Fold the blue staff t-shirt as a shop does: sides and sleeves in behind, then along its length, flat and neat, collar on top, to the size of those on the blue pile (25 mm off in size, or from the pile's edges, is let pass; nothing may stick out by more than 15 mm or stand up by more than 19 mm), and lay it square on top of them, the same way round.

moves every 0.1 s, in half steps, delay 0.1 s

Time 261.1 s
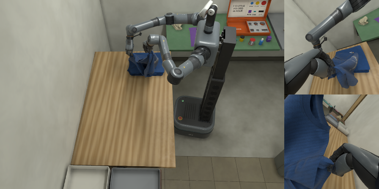C556 R455888626500600500481500402002t516537624i524556625m506556626r487549621e541834674 L496846590502600495546495411000t518454623i525438622m506445627r487446621e538803487

R501468498e500466500 L500468500e500466500
R500466500e500468500 L500466500e500466500
R502468501e500470500 L500468500e500468500
R502468501e501468498 L502468501e500468500
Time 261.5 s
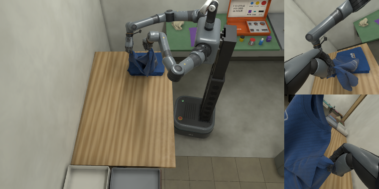C556 R455881626500600500481500402002t516537624i524556625m506556626r487549621e541827674 L496838590502600495546495411000t518454623i525438622m506445627r487446621e538796487

R500472500e499466497 L503472499e498466499
R501480498e499472497 L501480498e501472498
R501494498
hold
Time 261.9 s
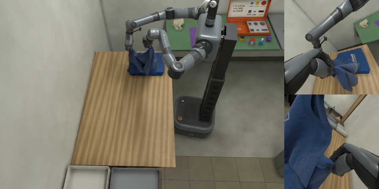C556 R456876626500600500481500402002t516537624i524556625m506556626r487549621e541820674 L496834590502600495546495411000t518454623i525438622m506445627r487446621e538789487

hold
hold
L502498501
hold
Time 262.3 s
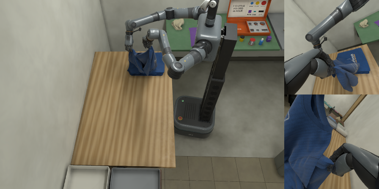C556 R455877626500600500481500402002t516537624i524556625m506556626r487549621e541820674 L496834590502600495546495411000t518454623i525438622m506445627r487446621e538789487

hold
hold
hold
hold
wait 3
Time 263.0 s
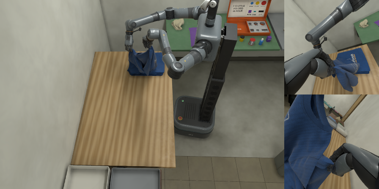C556 R455876626500600500481500402002t516537624i524556625m506556626r487549621e541820674 L496834590502600495546495411000t518454623i525438622m506445627r487446621e538789487

hold
hold
hold
hold
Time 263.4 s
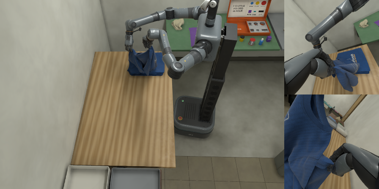C556 R455876626500600500481500402002t516537624i524556625m506556626r487549621e541820674 L496834590502600495546495411000t518454623i525438622m506445627r487446621e538789487

hold
hold
hold
hold
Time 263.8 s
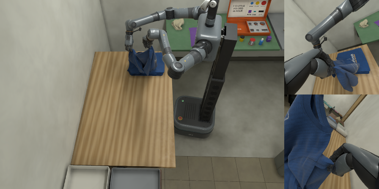C556 R455876626500600500481500402002t516537624i524556625m506556626r487549621e541820674 L496834590502600495546495411000t518454623i525438622m506445627r487446621e538789487

hold
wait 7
R499484506499508502500 L493496496502496501500
R496468514496514502500 L486492492503492502500
R497460521496518502500 L483488490505490503500
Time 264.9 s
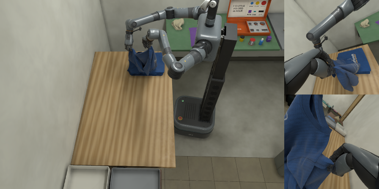C556 R455874627499600500478499403002t516537624i524556625m506556626r487549621e542820675 L495833590502600496547496412000t518454623i525438622m506445627r487446621e539789486

R497458524496522502500 L484486488505488503500
R498454527493524503500 L480486486504486505500
R498450527493526503500 L479488485506486506500
R499448529493528503500 L477488484506486506500
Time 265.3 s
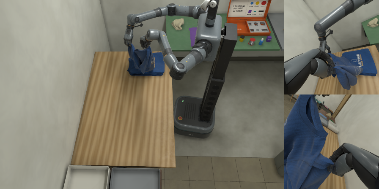C556 R454865632497600496462495408002t515537624i524556625m506556626r487549621e546818683 L491831587499600500555500417000t518454623i525438622m506445627r487446621e541788485

R499446532492528505500 L475486480506486506500
R502446536492530505500e531478546 L474484477506484506500
R505444538492532505500 L474482477508482507500
R510444541492532505500 L474484477508482507500
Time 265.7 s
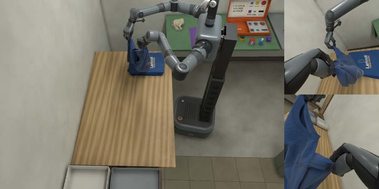C556 R453853639492599492442489419002t515537624i524556625m506557626r487549621e552814693 L485828583494600504565507424000t518454623i525438622m506445627r487446621e545787482

R512446542493534503500 L473484475508482507500
R514444543492534505500 L471484474508482507500
R518446544494532506500 L473484472508482507500
R522448546496532507500 L474484470508480507500
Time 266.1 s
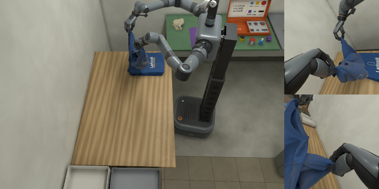C556 R456841648486598490425483437002t514537624i524556625m506557626r487549621e560810703 L478824577489599509574514434000t518454623i525438622m506445627r487446621e549786480

R526448546497532505500 L474484470508480507500
R529448550497530505500 L472482469508482507500
R529450552498530508500 L473482467505482508500
R531454553499530506500e552470526 L474484466503482507500
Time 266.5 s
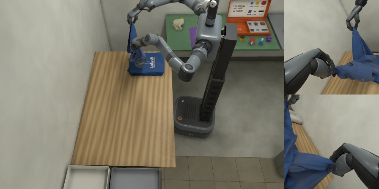C556 R461830659479597491413477456002t514538624i524556625m506557626r487549621e571806711 L472821571482598512581521446000t518453623i525438622m506445627r487446621e553785478

R533454554499530506500 L473486467503484507500
R534454556499530506500 L474484466503484507500
R537458555499528506500 L476484467502484508500
R539458556499526506500 L477486468503484507500
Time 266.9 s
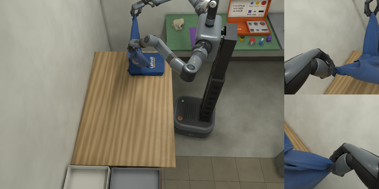C556 R468820671473596496407472477002t514538624i524556625m506557626r487550622e583800716 L466817563476596511586527457000t518453623i525438622m506445627r487446621e556784477

R539462556499526506500 L476486467503484507500
R540466554499526506500 L478486466503486507500
R539468551499526506500 L480488467501488505500
R539470551500524504500 L479488469501488505500
